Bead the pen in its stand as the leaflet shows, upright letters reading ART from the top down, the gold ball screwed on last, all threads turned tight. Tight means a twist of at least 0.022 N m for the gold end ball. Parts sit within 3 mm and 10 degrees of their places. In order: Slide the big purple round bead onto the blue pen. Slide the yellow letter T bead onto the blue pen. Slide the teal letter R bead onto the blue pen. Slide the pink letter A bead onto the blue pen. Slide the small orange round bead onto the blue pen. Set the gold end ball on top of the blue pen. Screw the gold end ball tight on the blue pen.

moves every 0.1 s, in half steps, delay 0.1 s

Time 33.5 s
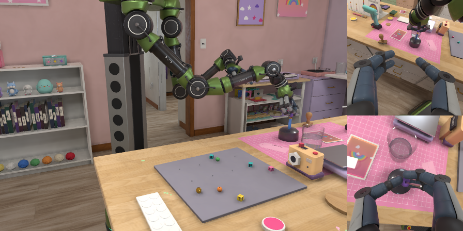C516 R632589545517581444425474439005t500487630i512505629m488514631e525558565 L598561614557550435425500434044t500531645i512470646m488470646e509582669

hold
hold
Rt500502499m500497498
Rt500499500m500499500
Rt500498500i500502500m500501500
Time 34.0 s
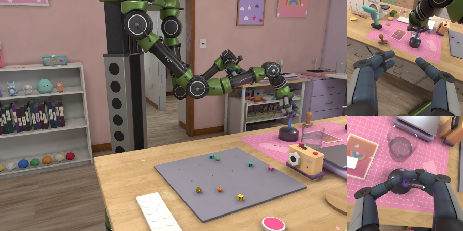C516 R632590545517581444425474439005t500487630i512505629m488514631e525558565 L598561614557550435425500434044t500531645i512470646m488470646e509582669

Rt500497500i500503500m500503500
Rt500496500i500505500m500504500
Rt500493500i500512501m500507500
Ri500511501
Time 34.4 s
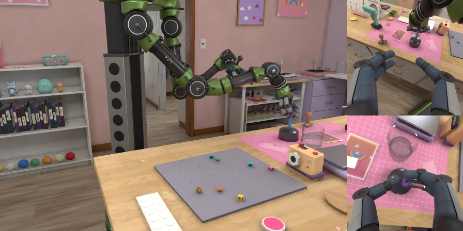C516 R632590545517581444425474439010t500484630i512507629m488517631e525558565 L598561614557550435425500434044t500531645i512470646m488470646e509582669

Rt500497500i500509501m500502500
Ri500505501m500499500
hold
R496490505
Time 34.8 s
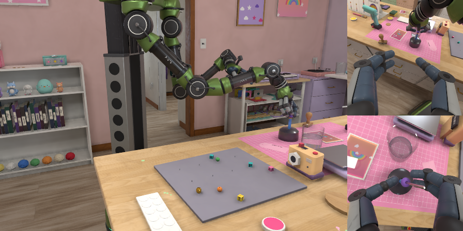C516 R632590545517581444425474439023t500479630i512518630m488521631e525558565 L598561614557550435425500434044t500531645i512470646m488470646e509582669

R490472516
R476458519500496500500
R454450510500490500500
R435474479500482500500
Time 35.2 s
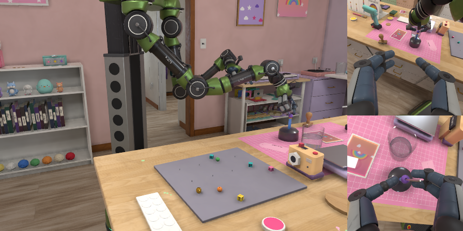C516 R631587546517581444425474439023t500479630i512519630m488520631e524558566 L598561614557550435425500434044t500531645i512470646m488470646e509582669

R422516436500474500500
R419550400500470500500
R415560379502470499500
R414550369501474497500
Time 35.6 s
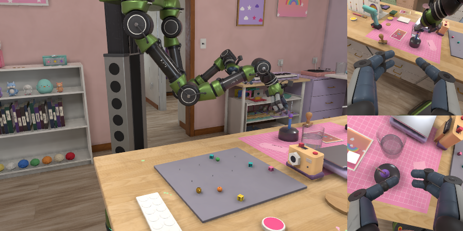C516 R620587539524581447434474429023t500479630i512519630m488520631e514567562 L598561614557550435425500434044t500531645i512470646m488470646e509582669

R413532365499482498500
R413518362500488500500
R415506361500492500500
R414502360500492500500
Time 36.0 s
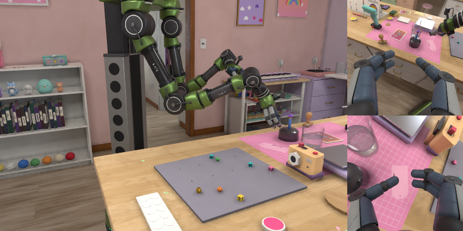C516 R606594516532581451443475421023t500479630i512519630m488520631e500574554 L598561614557550435425500434044t500531645i512470646m488470646e509582669

R414500360500494500500
R414500360500494500500
R414498360500494500500
R413498361498492501500
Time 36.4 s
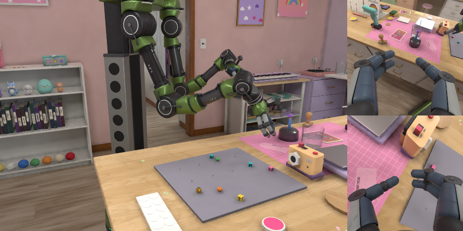C516 R592594493534581453447476419023t500479630i512519630m488520631e494575546 L598561614557550435425500434044t500531645i512470646m488470646e509582669

R413498361498492501500
R414498360500492500500
R414498360500494500500
R414500360500494500500
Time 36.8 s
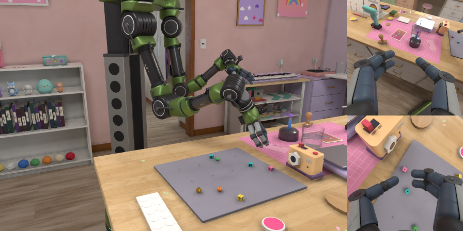C516 R577594469537581455451475416023t500479630i512519630m488520631e490573537 L598561614557550435425500434044t500531645i512470646m488470646e509582669

R413500361498494501500
R415506361498494501500
R414520364500492500500
R422534374500492500500
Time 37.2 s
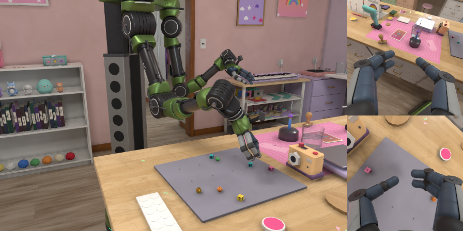C516 R563595445538581456454475414023t500479630i512519630m488520631e488569524 L598561613557550435425500434044t500531645i512470646m488470646e509582669

R430546390
R444548414499496498500
R460542440
R475528464498498501500
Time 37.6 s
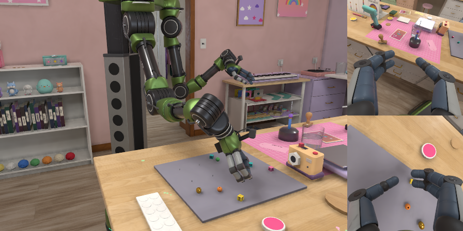C516 R551602425541581458458476413023t500479630i512519630m488520631e486562511 L598560613557550435425500434044t500531645i512470646m488470646e509582669

hold
hold
hold
R499498503500500500500
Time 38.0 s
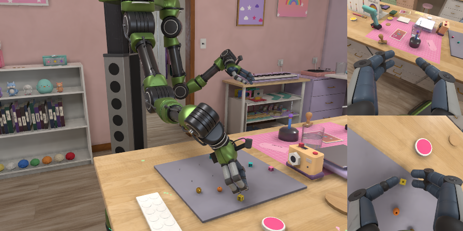C516 R548606420541581458459475412023t500479630i512519630m488520631e485559508 L598561613557550435425500434044t500531645i512470646m488470646e509582669

hold
R499500503
R499512503
R499526503
R499534503499500498500
R499532503
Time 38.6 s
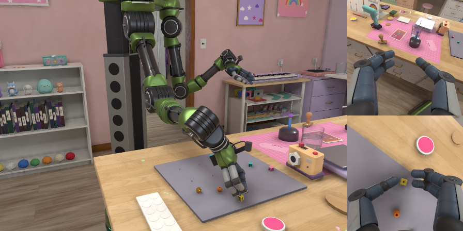C516 R548609420541581458459476412023t500479630i512519630m488520631e485559508 L598561613557550435425500434044t500531645i512470646m488470646e509582669

R497522504
hold
hold
hold
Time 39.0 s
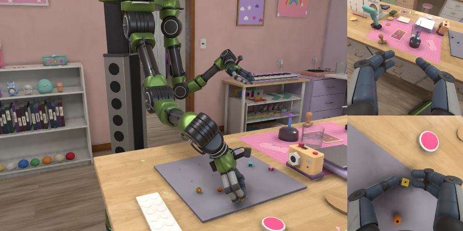C516 R548613420541581458459476412023t500479630i512519630m488520631e485559508 L598560613557550435425500434044t500531645i512470646m488470646e509582669

hold
hold
R500496504
hold
hold
R500496504
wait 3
Rt500504500i500496500m500496500
Rt500505500i500495500m500495500
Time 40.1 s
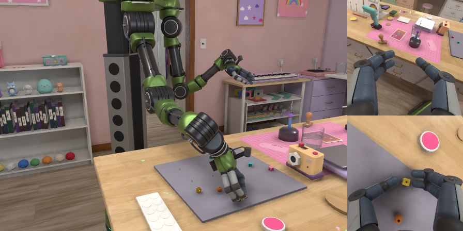C516 R548612421541581458459476412023t500479630i512519630m488520631e485560509 L598561613557550435425500434044t500531645i512470646m488470646e509582669

Rt500505500i500495500m500495500
Rt500505500i500495500m500495500
Rt500505500i500495500m500495500
Rt500505500i500495500m500495500
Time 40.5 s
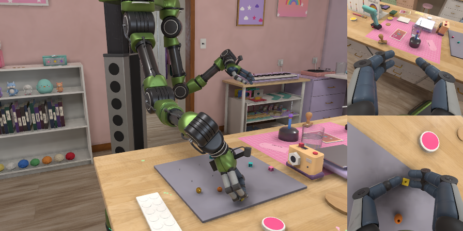C516 R548612421541581458459476412011t500486630i512513631m488514631e485560509 L598561613557550435425500434044t500531645i512470646m488470646e509582669

Rt500500499i500495500m500499500
Rt500499499i500495500m500500499
Ri500495500
Rt500502500i500500499m500498499
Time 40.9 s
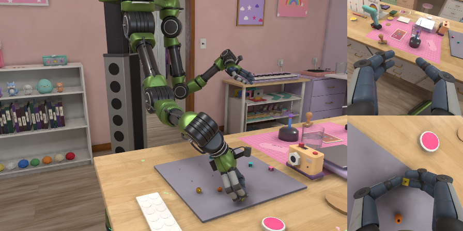C516 R548612421541581458459476412007t500486629i512508631m488513631e485560509 L598561613557550435425500434044t500531645i512470646m488470646e509582669

Rt500504499i500500499m500496499
Rt500505498i500500499
Ri500499499m500496498
Rt500504498m500495498
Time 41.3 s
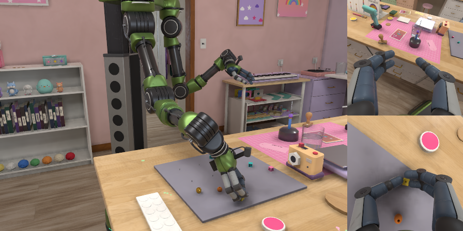C516 R548612421541581458459476412005t500488629i512507630m488513631e485560509 L598560613557550435425500434044t500531645i512470646m488470646e509582669

R499494503
R499476503
R505452509
R518428531500502500500
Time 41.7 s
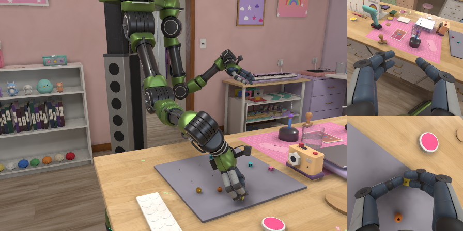C516 R548611421541581458459476412004t500489629i512506629m488513631e485560509 L598561613557550435425500434044t500531645i512470646m488470646e509582669

R537416562498504501500
R557420597499508503500
R572434623499512503500
R579444637499512503500
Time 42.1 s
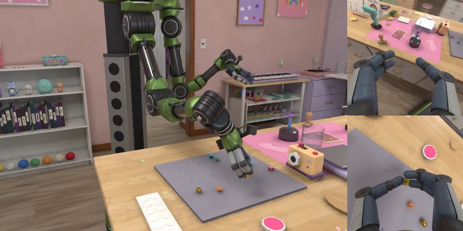C516 R555598431539581456456475414004t500489629i512506629m488513631e486564515 L598560613557550435425500434044t500531645i512470646m488470646e509582669

R582448642498512501500
R582448642498512501500
R582450642498514501500
R585450643499514503500
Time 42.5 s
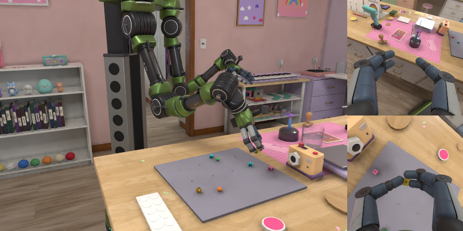C516 R569589455535581453450473418004t500489629i512506629m488513631e490570528 L598561613557550435425500434044t500531645i512470646m488470646e509582669

R585450643499512503500
R585450643499512503500
R582450642498512501500
R584450641498512501500
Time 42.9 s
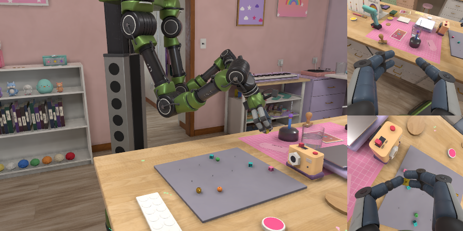C516 R584581479529581449444471422004t500489629i512506629m488513631e496572538 L598561614557550435425500434044t500531645i512470646m488470646e509582669

R584450641498512501500
R585452643499512503500
R583458644499512503500t500502499m500494497
R584464646498512501500
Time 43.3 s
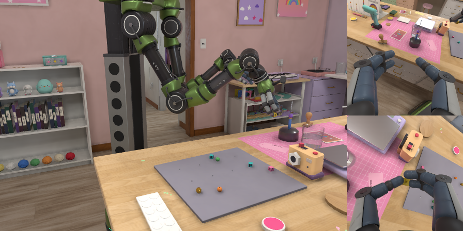C516 R598573502524581446439470427004t500489629i512506629m488513631e505570546 L598561614557550435425500434044t500531645i512470646m488470646e509582669

R584468646498512501500
R587476647498512501500
R586482645498512501500
R579490637501512502500
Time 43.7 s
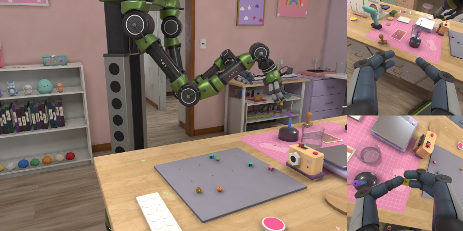C516 R613568527519580444434468432004t500489629i512506629m488513631e517564556 L598561614557550435425500434044t500531645i512470646m488470646e509582669

R569492622500510500500
R553496594500508500500
R537498567
R519500537500502500500
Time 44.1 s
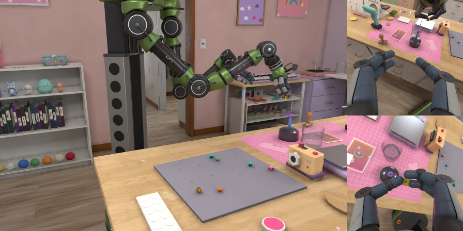C516 R625568546515580442430467436004t500489629i512506629m488513631e526557566 L598561614557550435425500434044t500531645i512470646m488470646e509582669

hold
hold
hold
hold
hold
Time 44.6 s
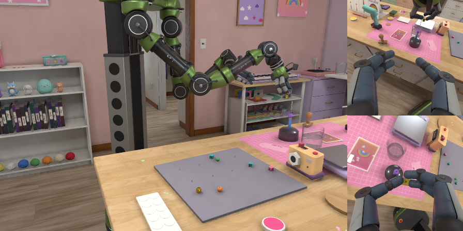C516 R626568550514580442430467437004t500489629i512506629m488513631e528555568 L598561614557550435425500434044t500531645i512470646m488470646e509582669

R498498496
hold
hold
R496500497
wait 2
R497498499
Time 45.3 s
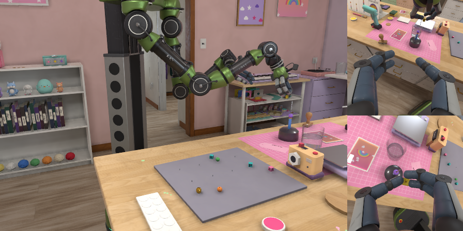C516 R626568549514580442430467437004t500489629i512506629m488513631e528555568 L598561614557550435425500434044t500531645i512470646m488470646e509582669

hold
R501498497
R505498493
R507500492
R509500491
R509500491
R509498491
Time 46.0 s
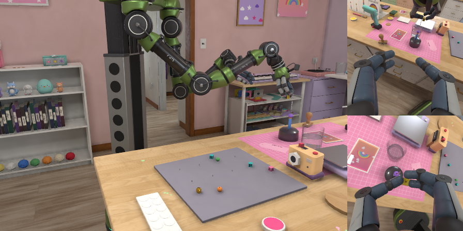C516 R628568548514580442430467437004t500489629i512506629m488513631e529554567 L598561614557550435425500434044t500531645i512470646m488470646e509582669

R509500491
R509500491
R509500491
R509500491
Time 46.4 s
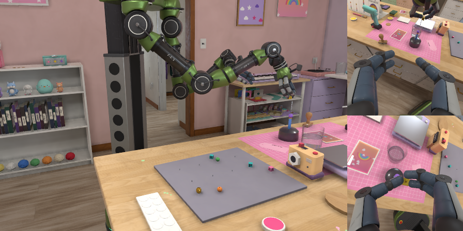C516 R630568546514580442430467437004t500489629i512506629m488513631e530553567 L598561614557550435425500434044t500531645i512470646m488470646e509582669

R507500492
R507502492
R505504493
R503508496t500502500m500494496
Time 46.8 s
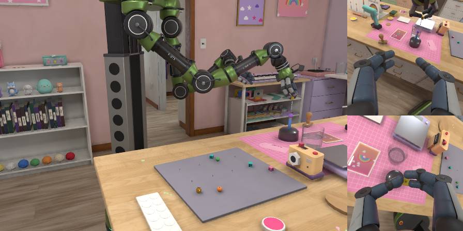C516 R632569545514580442430467437004t500489629i512506629m488513631e531551566 L598561614557550435425500434044t500531645i512470646m488470646e509582669

R499510498
R497512499
R497512499
R497512499
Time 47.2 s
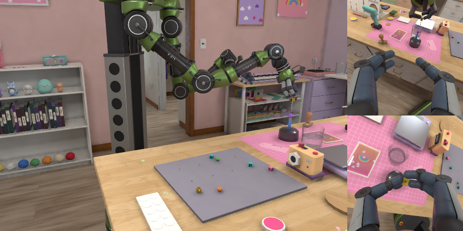C516 R632571545514580442430467437004t500488630i512506629m488512631e531552566 L598561614557550435425500434044t500531645i512470646m488470646e509582669

R497512499
R497514499
R497514499
R498512501
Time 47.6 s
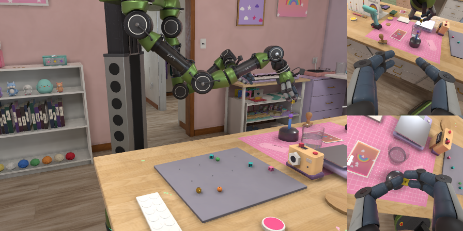C516 R632573545514580442430467437004t500488630i512506629m488512631e531552566 L598561614557550435425500434044t500531645i512470646m488470646e509582669

R498512501
R497512499
R497514499
R497514499
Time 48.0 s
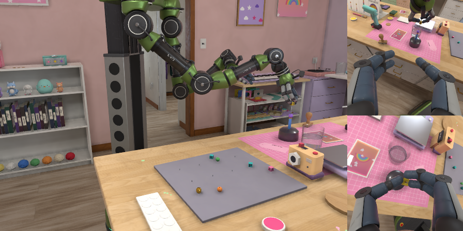C516 R632575545514580442430467437004t500488630i512506629m488512631e530553566 L598561614557550435425500434044t500531645i512470646m488470646e509582669

R497512499
R497512499
R497512499
R497512499t500504498m500495498
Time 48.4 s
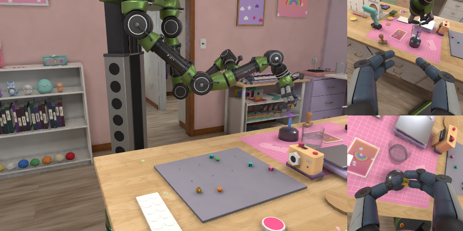C516 R632578545514580442430467437004t500488630i512506629m488512630e529554566 L598561614557550435425500434044t500531645i512470646m488470646e509582669

R497512499
R498512501
R498512501
R498512501
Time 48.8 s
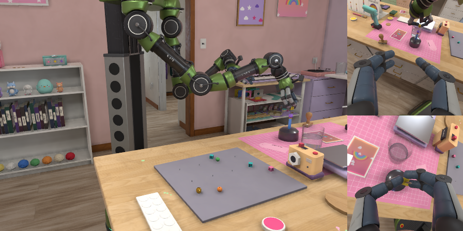C516 R632580545514580442430467437004t500488630i512506629m488512631e529554566 L598561614557550435425500434044t500531645i512470646m488470646e509582669

R497512499
R497512499
R497512499
R497512499
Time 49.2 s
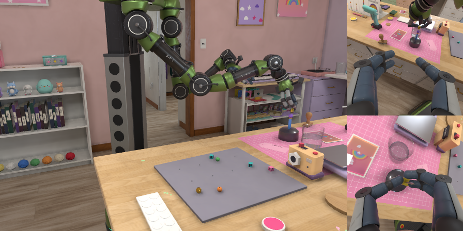C516 R632582545514580442430467437004t500488630i512506629m488512631e528555566 L598561614557550435425500434044t500531645i512470646m488470646e509582669

R497512499
R497512499
hold
R497504499
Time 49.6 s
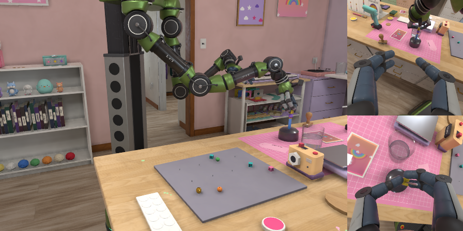C516 R632585545514580442430467437004t500488630i512506629m488512631e528555566 L598561614557550435425500434044t500531645i512470646m488470646e509582669

hold
hold
Rt500502499m500497499
Rt500500501m500499500
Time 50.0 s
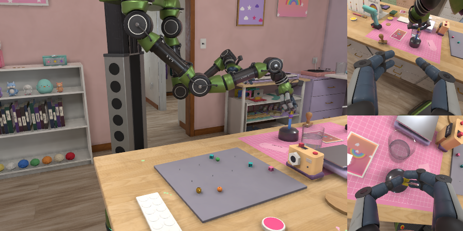C516 R632585545514580442430467437004t500488630i512506629m488513631e528555566 L598561614557550435425500434044t500531645i512470646m488470646e509582669

Rt500498500i500502500m500501500
Rt500497500i500503500m500503500
Rt500496499i500505500m500504499
Rt500492500i500511501m500508500
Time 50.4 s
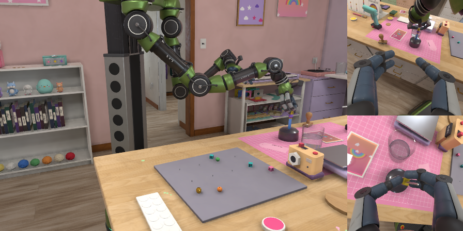C516 R632585545514580442430467437007t500487630i512507629m488514631e528555566 L598561614557550435425500434044t500531645i512470646m488470646e509582669

Rm500505500
Rt500496500i500508501m500502500
hold
hold
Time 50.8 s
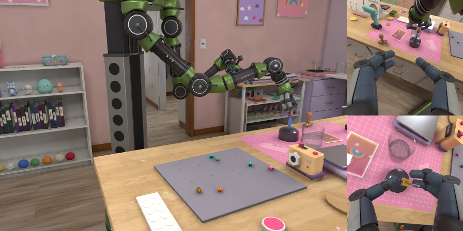C516 R632585545514580442430467437022t500479630i512517630m488520631e528555566 L598561614557550435425500434044t500531645i512470646m488470646e509582669

R496490505
R490474516
R476454524
R452438525499496498500
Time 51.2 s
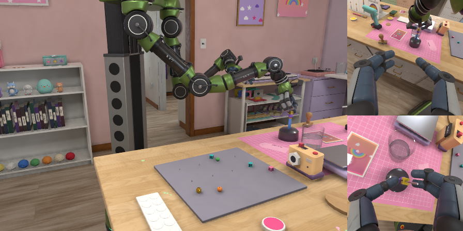C516 R632584545514580442430467436022t500480630i512519630m488520631e528555566 L598561614557550435425500434044t500531645i512470646m488470646e509582669

R423450504498490496500
R396482468497482495500
R378518434496478493500
R371538416496476493500
